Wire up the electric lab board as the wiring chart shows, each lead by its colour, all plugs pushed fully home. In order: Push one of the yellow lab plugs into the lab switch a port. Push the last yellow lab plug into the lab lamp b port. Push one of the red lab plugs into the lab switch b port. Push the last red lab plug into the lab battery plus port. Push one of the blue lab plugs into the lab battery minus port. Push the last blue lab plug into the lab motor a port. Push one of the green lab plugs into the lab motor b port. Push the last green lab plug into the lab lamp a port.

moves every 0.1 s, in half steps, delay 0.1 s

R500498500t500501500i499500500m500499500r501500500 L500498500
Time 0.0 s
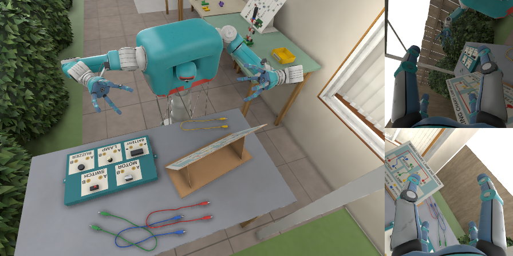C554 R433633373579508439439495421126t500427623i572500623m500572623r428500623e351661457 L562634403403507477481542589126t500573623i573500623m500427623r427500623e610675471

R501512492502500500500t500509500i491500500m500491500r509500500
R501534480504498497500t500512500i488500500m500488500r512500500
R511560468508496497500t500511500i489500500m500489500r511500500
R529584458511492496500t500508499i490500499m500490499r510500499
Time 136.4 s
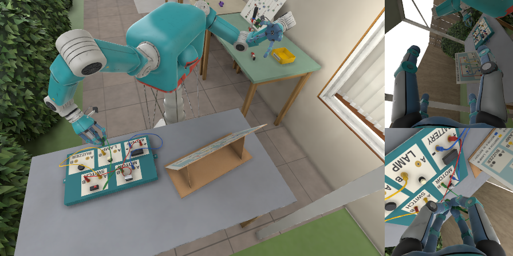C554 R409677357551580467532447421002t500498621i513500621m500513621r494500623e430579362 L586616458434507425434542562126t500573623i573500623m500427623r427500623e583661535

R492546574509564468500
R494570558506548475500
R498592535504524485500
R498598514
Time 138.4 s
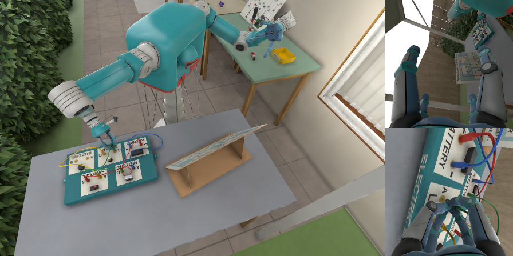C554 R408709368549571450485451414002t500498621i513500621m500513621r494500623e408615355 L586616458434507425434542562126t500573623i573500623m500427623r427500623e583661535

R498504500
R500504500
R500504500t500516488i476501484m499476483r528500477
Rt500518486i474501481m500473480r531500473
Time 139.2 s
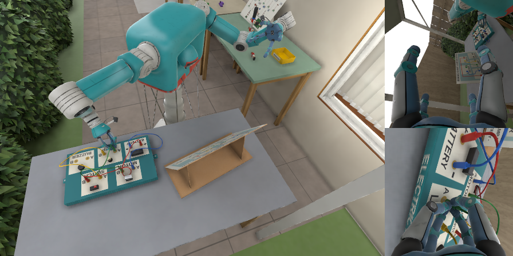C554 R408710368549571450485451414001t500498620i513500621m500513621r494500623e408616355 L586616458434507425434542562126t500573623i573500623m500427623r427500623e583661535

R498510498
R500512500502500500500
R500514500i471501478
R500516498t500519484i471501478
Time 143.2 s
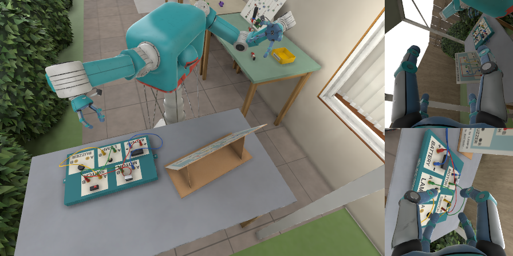C554 R399672376550571451484452414060t500463623i536500623m500536623r463500623e415597357 L586616458434507425434542562126t500573623i573500623m500427623r427500623e583661535

hold
hold
hold
hold
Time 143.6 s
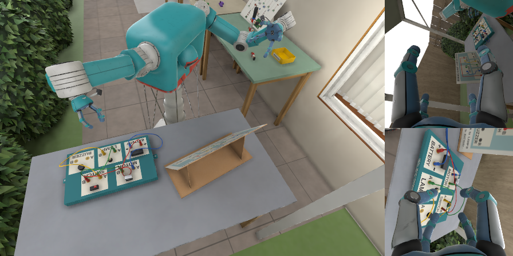C554 R399672376550571451484452414060t500463623i536500623m500536623r463500623e415597357 L586616458434507425434542562126t500573623i573500623m500427623r427500623e583661535

done
